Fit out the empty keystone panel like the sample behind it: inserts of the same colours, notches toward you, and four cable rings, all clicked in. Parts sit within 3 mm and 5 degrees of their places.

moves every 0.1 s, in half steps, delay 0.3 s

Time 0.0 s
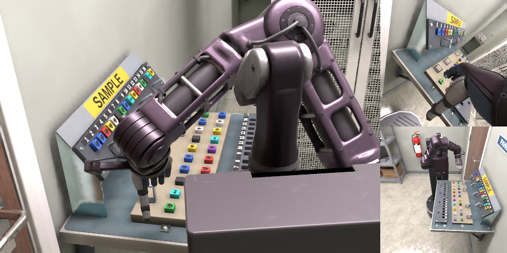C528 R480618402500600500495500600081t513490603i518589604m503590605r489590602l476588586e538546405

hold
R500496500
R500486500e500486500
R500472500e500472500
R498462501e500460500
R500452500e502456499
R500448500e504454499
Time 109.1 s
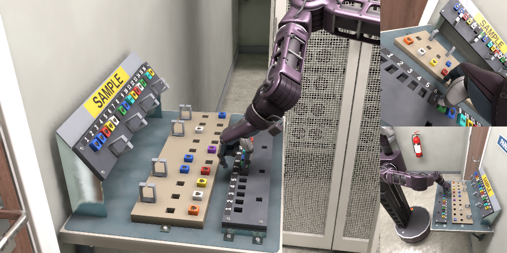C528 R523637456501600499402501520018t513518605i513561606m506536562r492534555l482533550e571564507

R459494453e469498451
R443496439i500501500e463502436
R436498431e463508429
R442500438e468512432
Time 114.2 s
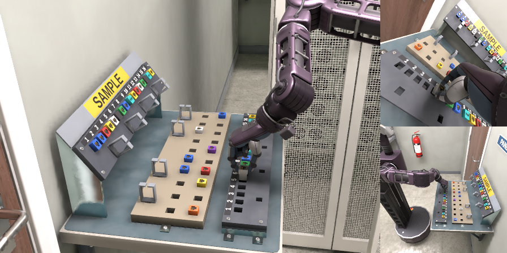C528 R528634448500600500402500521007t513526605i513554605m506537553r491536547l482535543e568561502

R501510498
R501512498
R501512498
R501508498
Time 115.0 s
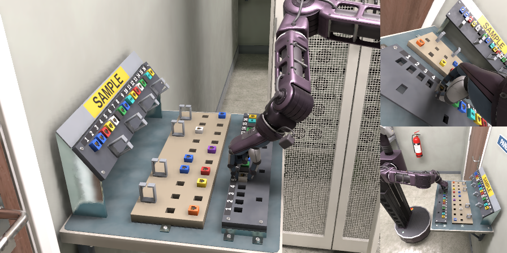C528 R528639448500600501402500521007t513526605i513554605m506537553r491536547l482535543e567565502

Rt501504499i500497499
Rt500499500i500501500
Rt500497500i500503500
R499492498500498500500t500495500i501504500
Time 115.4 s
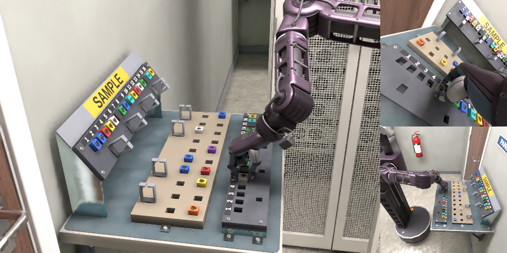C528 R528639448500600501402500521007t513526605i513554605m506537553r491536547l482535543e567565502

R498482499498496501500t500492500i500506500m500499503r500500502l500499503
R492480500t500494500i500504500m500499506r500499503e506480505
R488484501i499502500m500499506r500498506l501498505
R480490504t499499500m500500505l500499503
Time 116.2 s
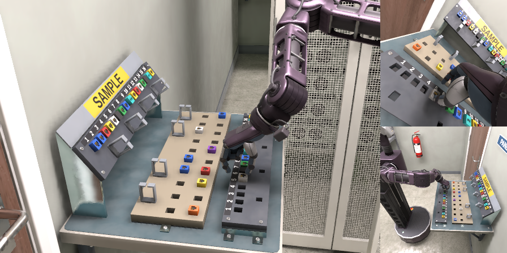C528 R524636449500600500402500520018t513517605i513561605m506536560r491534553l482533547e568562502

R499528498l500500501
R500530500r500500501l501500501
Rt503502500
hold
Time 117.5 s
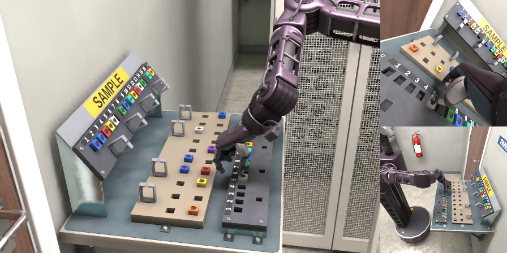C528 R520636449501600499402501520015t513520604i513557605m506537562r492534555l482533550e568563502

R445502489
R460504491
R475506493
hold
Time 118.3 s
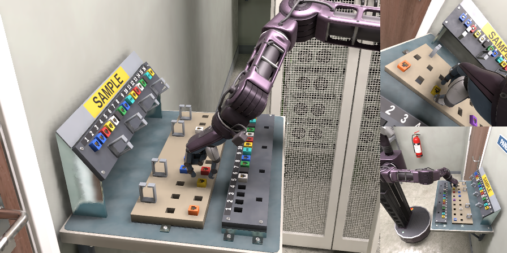C528 R505636446500600500402500520016t513519605i513559606m505537563r492534556l482533550e563565494

R501524498
R501524498
R502516499
R502506499
hold
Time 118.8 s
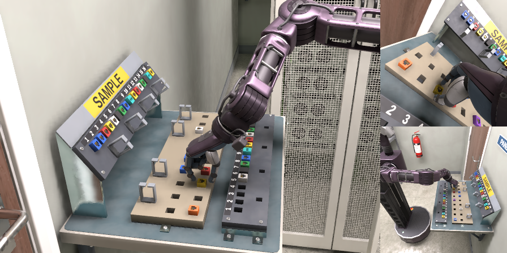C528 R504639446500600500402500520016t513519605i513559606m505537563r492534556l482533550e563566493

R501500498
Rt500506500i500494500
hold
Rt500506500i500493500
Rt500505500i501493500
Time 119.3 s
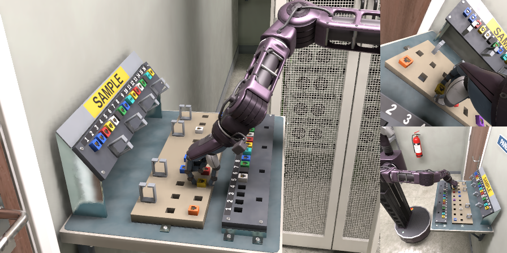C528 R504641446500600500402500520016t513519605i513559606m505537563r492534556l482533550e563568493

Rt500502499i500496499
Rt500507498i501492497m500500498r500500499l500500499
Rt501510497i502490496m500500497r500500497l501500498
hold
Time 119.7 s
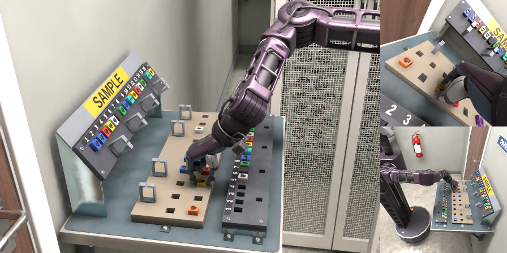C528 R504641446500600500402500520009t513524605i513554607m505537562r492534556l482533550e562568493

R501494498i502490497m500500497l501500498
R501488498r500500498l501500498
R501478498m500500497r500500498
R503468497r500500498l500500498e502476499
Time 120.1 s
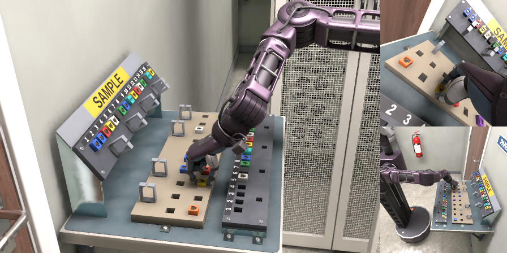C528 R504641446500600500402500520007t513525604i513553605m505537560r492534553l483533548e562568493

R511460495e505468503
R523456493t501510497m500500498r500500498l500500498e509466508
R547462489e513466515
R578478482
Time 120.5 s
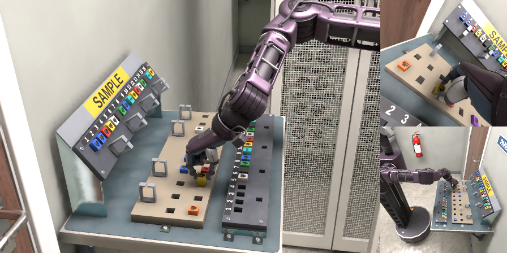C528 R505636446500600500402500520008t513525605i514553605m505537557r492533551l483533546e563565494

R591494478m500500498r500501498l500501499
R581508479e503494503
R556516486e498492492
R529522492e496490487
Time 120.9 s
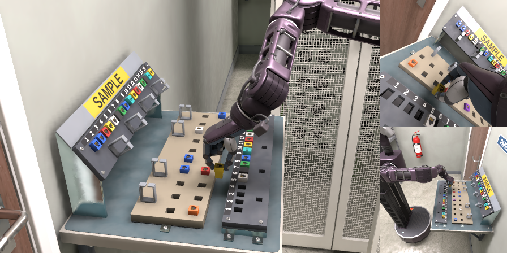C528 R517630444500600500402500520007t513525604i514553605m505537555r492533550l482533545e565559496

R509518495e495498489
Re496502495
hold
hold
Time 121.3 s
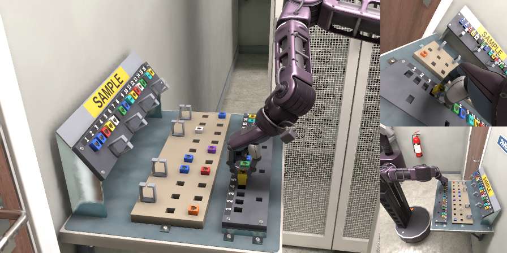C528 R526633442500600500402500520007t513525604i514553605m505537554r492534548l482534544e565557496

R501500498
R499502498502502499500
R500504500502506499500t502510498m500501499r500501499l500501499
R500506500502508499500
R500508500
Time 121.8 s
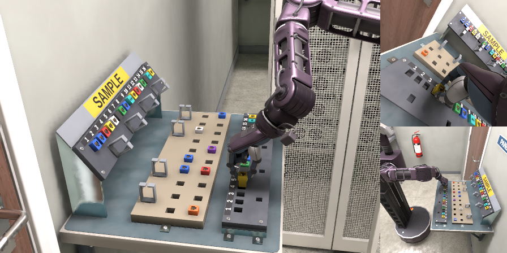C528 R526634441500600500402500520007t513525604i514553605m505537554r492534548l482534544e565557495

R501510498
R501510498i500491498r499501499
R501510498
R501512498
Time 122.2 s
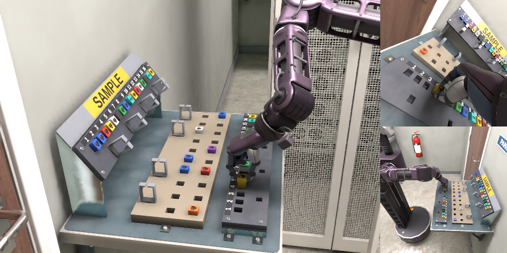C528 R526635442501600501403500524008t513525605i514553605m505538553r492535547l482535543e564559494

R501512498
R501510498
R501506498
hold
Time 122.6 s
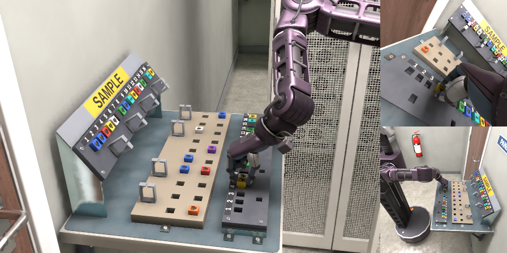C528 R526638442501600501403500524008t513526605i513554606m505538553r491536547l482535543e564560494

hold
R502502499t501508498
Rt500503499i500496499
R501502498t500499500i500501500
R501500498t500497500i500503500
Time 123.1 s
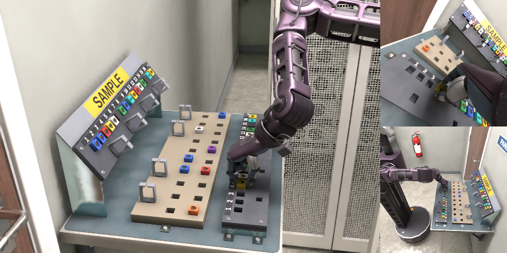C528 R526639442501600501403500524008t513526605i513554606m505538553r491536547l482535543e563562493

R501492498500496500500t500495500i500505500
R498482501499492502500t500492500i500508500m500498503r500499503l500500502
R492480500t500495500i500505500m500499503l500499503
R486482502500498500500m500500505r500498506l500498505e504482501
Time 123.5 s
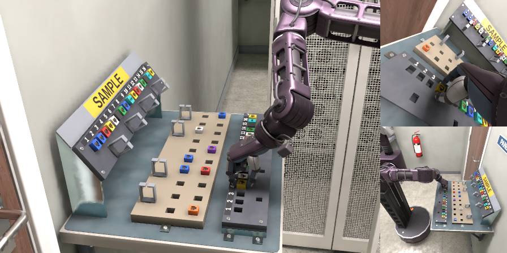C528 R526639442501600501403500523011t513523605i513556606m505538553r491536547l482535543e563562493

R480488504m500500505r500500504
R478498504i500499500m500500505r500500502l500500503
R480508504m500500504r500500502l501500501
R488520501m500500503l501500501
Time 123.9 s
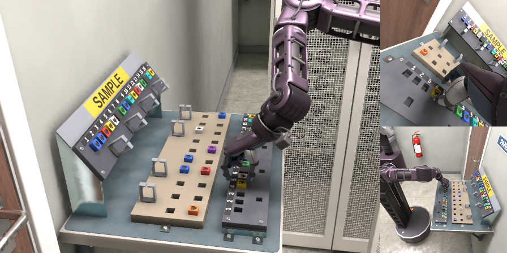C528 R524636442500600500402500520019t513518605i513562606m505537557r491534551l482533547e564559495

R496524499l501500501
R499530498t500503500r500500502l500500501
R499530498t500503500i500500499l500500501
R500530500
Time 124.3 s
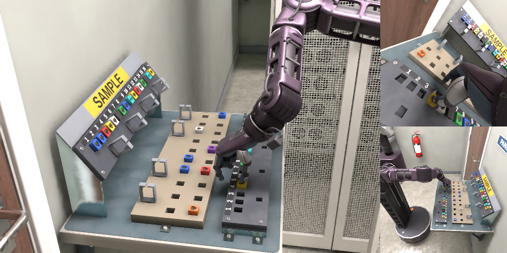C528 R520637443500600500402500520020t513516605i513561606m505537562r491534554l482533549e564560495

hold
Rt502503500
R499526502t502503501
R499512502
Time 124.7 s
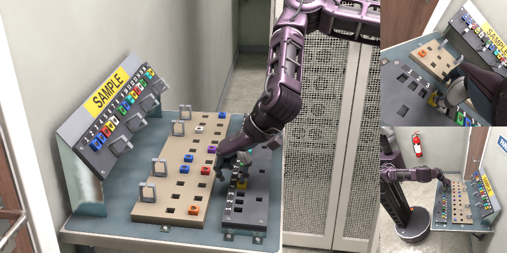C528 R521637443501600499402501520019t511517604i513561605m505537562r491534555l482533550e564561494

R497496503t502503501i500498500
R490490507t501503500i500496500e502488501
R482486516t500508498i501490498m500500497r500500497l501500498e507486508
R473490531t500508498i501490498e512490519
R463494544t499498500i499502500m500500501r500500501l500500501e514498525
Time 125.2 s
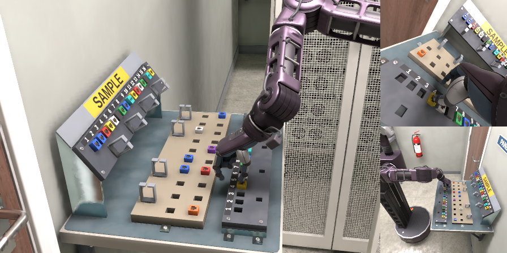C528 R520636443501600500402501520017t513519605i513560605m505537562r491534555l482533550e564560495

R454498551i499506502m500500502r500500502e510502522
R458502548e510504520
R469504536m500500501e506508513
R481506522e505504509
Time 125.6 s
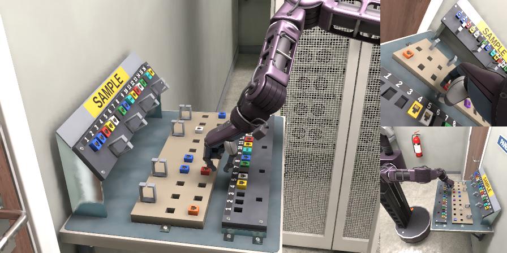C528 R513635451500600500402500520009t513523604i513555604m505536561r492534554l482533549e566559498

R492504509
hold
hold
hold
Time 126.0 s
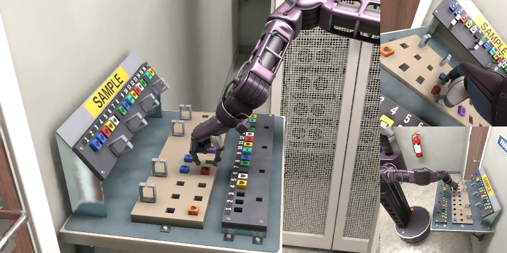C528 R507636458500600500402500520016t512519604i513559606m505536562r491534555l482533550e567560501

hold
R501514496
R501526496
R501524496
R501514498
R501508498500498500500
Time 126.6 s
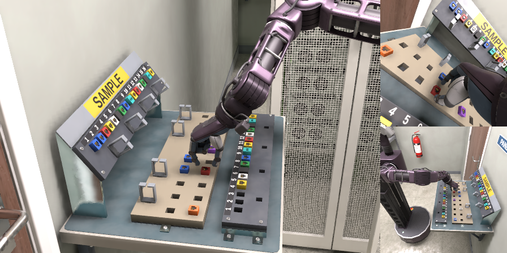C528 R507637458500600500402500520016t512519604i513559606m505536562r491534555l482533550e567561501

hold
hold
Rt500505501i500494500
hold
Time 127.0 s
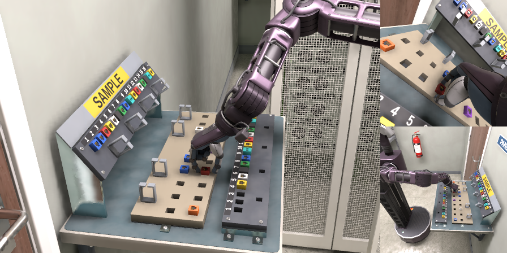C528 R507641458500600500402500519016t512519604i513559606m505536562r491534555l482533550e567563500

Rt500505500i500493500
Rt501506500i501492500
Rt500506499i501492499
Rt501505499i501494498l501500499
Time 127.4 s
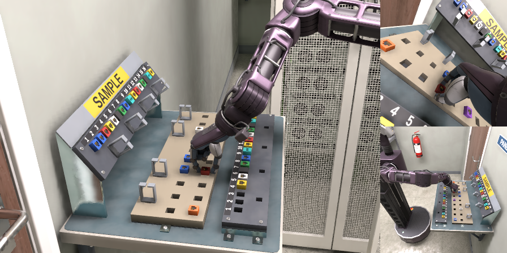C528 R507641458500600500402500519010t512523605i513555606m505536562r491534555l482533550e567563500

Rt501509497i502490496m500500498r500500498l501500498
Rt501510497i502489496m500500497
R503500497t501511497i502488497r500500497l501500498
R503492497m500500497l501500498
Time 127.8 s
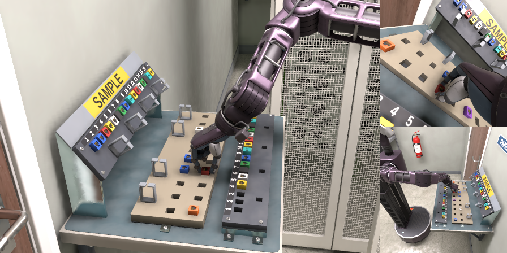C528 R507641458500600500402500519008t512524605i513553606m505537562r491534555l482533550e567563500

R503484497m500500497r500500498
R501472498r500500498l500500498
R503464495
R509458489m500500497r500500498l500500498
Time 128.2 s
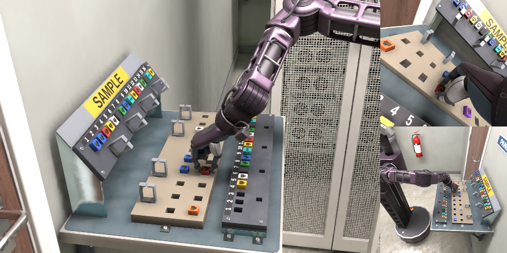C528 R507640458500600500402500519007t513525605i513553606m505537559r492534552l483533547e567563500

R519458478e505466494
R535470455r500500498l500500498
R550484434m500500498r500501498l500501498
R559494423
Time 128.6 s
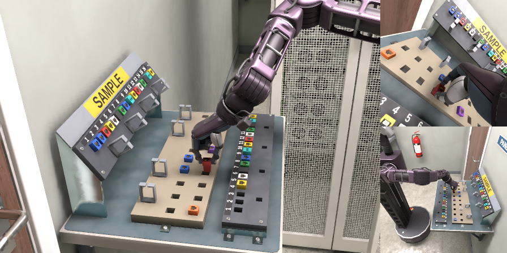C528 R508633457500600500402500519007t513525605i513553606m505537556r492534550l482533545e568559501

R559500423e480496458
R552508435e481496457
R539514449m500501499r500501499l500501499
R523520471
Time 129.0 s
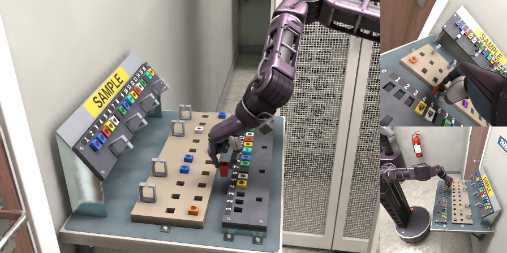C528 R518630444500600500402500519007t513525605i513553606m505537553r492535548l482534543e566555496

R509520489
R501512498
hold
hold
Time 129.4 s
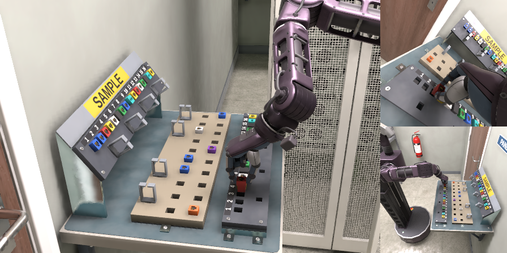C528 R525633435500600500402500519008t513525605i513553606m506538553r492535547l482535543e563556489

hold
R502502499501502504500
R501504502502502508500
R500506500503502510500
R502508499
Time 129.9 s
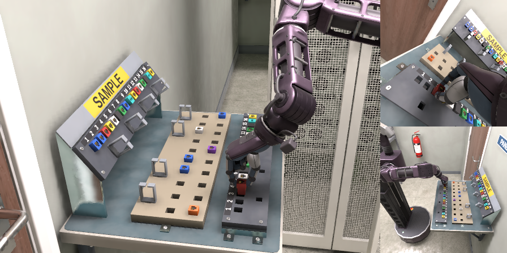C528 R525634435500600500402500519008t513525605i513553606m506538552r492535547l482535543e562557488

R501510498
R501510498
R501510498
R502510499
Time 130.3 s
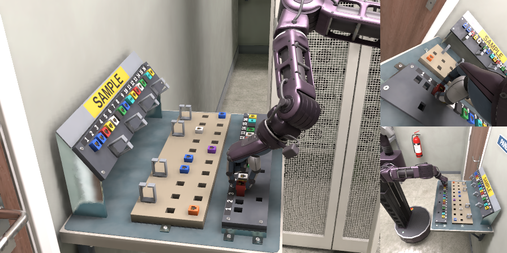C528 R525636435495600501402495520008t513525605i513553606m506538552r492535547l482535543e562559488

R501512498
R501510498
R501506498
hold
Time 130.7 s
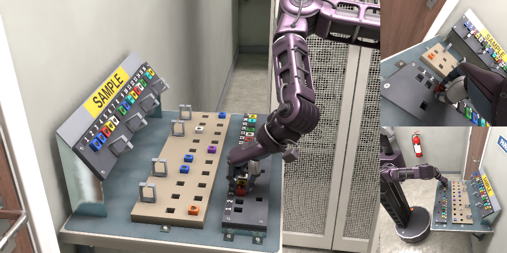C528 R525638435495600501402495521008t513525605i513553606m506538552r492535547l482535543e561560488

R502500499
hold
Rt501509498i501490497
R501502498t500504499i500496499
Rt500499500i500501500
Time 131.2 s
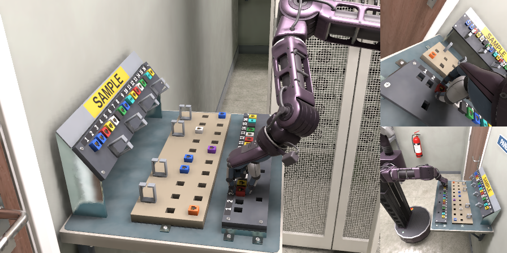C528 R525639435495600501402495521008t513525605i513553606m506538552r492535547l482535543e561562487

Rt500497500i500503500
Rt500495500i500504500
R500494500499498496500t500491500i500509499m500499504r500500502l500499503
R498484501497498490500t500490500i500506499m500498506r500499503
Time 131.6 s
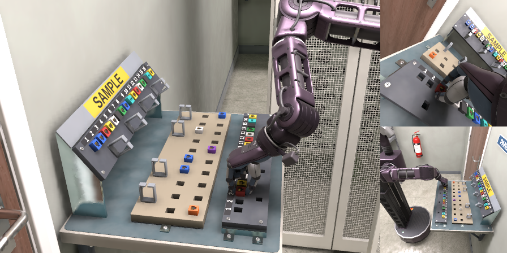C528 R525639435495600501402495521009t513524605i513554606m506538552r492535547l482535543e561562487

R492480500t500496500m500498506r500497504l500498505
R485480500499500496500t500501500i499500500m500500505r500499505l500499503e503480497
R482488503i500499500m500501504
R478496504i500499500l501500501
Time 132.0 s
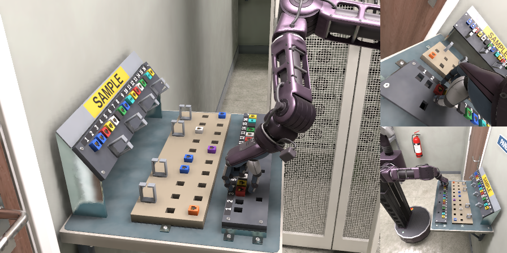C528 R525638436499600500402499520021t512516605i513562605m506536557r492535550l482534545e562561488

R480506504r500500502l501500503
R488518501m500500501l501500501
R496522499l500500502
R500530500
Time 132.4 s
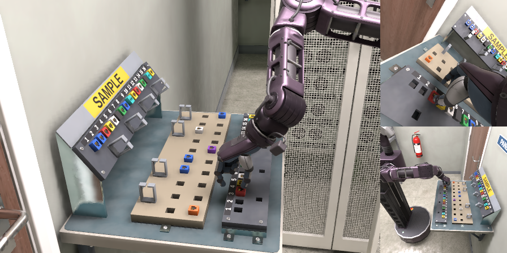C528 R520636436500600500402500520019t513518605i513561605m506537561r492534554l482533548e562558489

R500530500t500502500
Rt501503500
hold
hold
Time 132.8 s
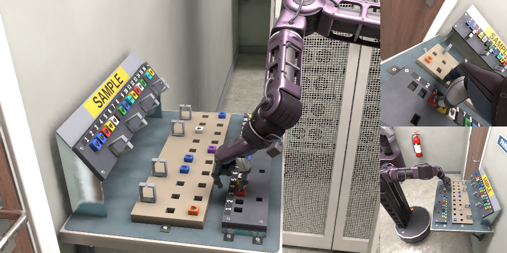C528 R519637436500600499402500520020t512517604i513561605m506537562r492534555l482533550e562560488

R496512501
R497496503t501503501i500498500
R492490509t501503500i501495499l500500499
R487486518t501508498i501490498m500500497r500500498l500500498
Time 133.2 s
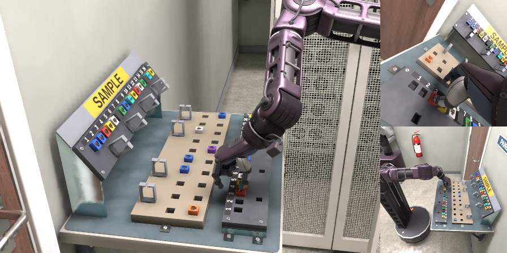C528 R520637436501600499402501520019t512517604i513561605m506537562r492534555l482533550e562560489

R479488535t500501500i499500500m500500501r500500501l501500500e510488520
R469494553t499499501i499503501m500500501r500500501l500500501e515490531
R458498570t499497501e517500539
R449500583e521504544
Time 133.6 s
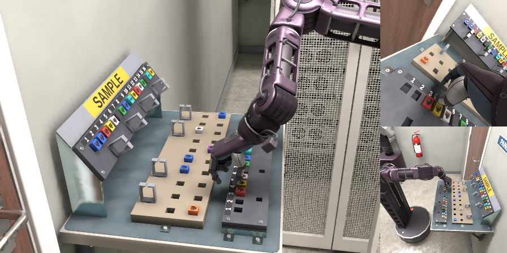C528 R517635439501600500402501520011t513522604i514554604m506537561r492534554l482533549e563559490

R446500588e519504538
R449498583
R455498573
R464500556e512526526
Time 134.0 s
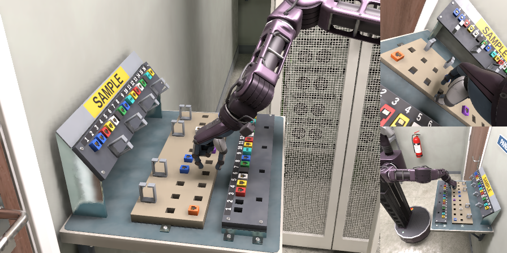C528 R507635455501600500402501520015t513520605i513559606m506537562r492534556l482533550e566558498

R476504538e507526519
R488508524e503520510
R495504510e501510504
Re500500500
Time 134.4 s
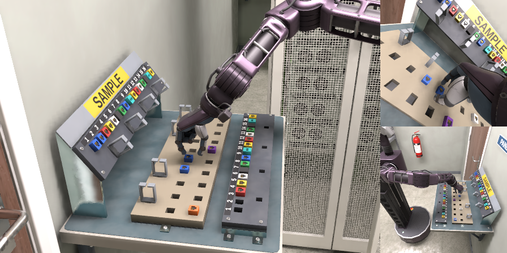C528 R498635470501600500402501520015t513520604i513559606m506537562r492534556l482533550e569561504

hold
hold
hold
hold
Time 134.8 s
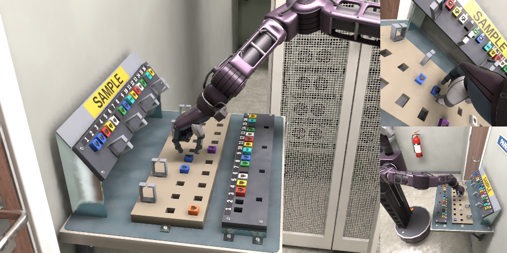C528 R497636473500600500402500520015t513520604i513559606m506537562r492534556l482533550e570563505

R501514496
R501526496
R501524498
R501516498
hold
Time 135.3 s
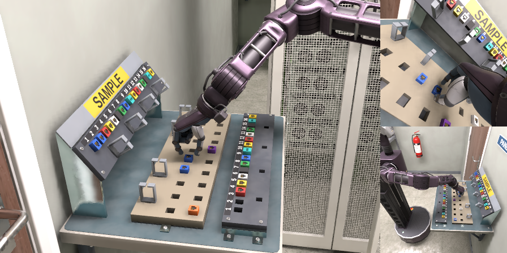C528 R497638472500600500402500520015t513520604i513559606m506537562r492534556l482533550e569564505

hold
Rt500505500i500494500
hold
Rt500505500i500493500
Rt500504500i501493500
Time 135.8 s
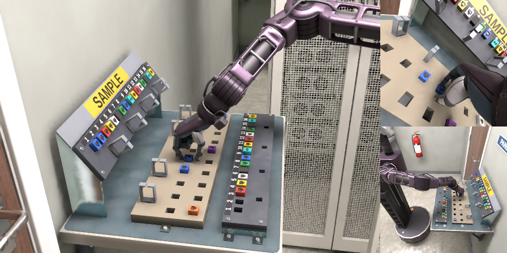C528 R497641472500600500402500520015t513520604i513559606m506537562r492534556l482533550e569567504

Rt500501500i500497499
Rt500505499i501493498m500500499r500500499l500500499
Rt501509497i502489496m500500497r500500497l501500498
hold
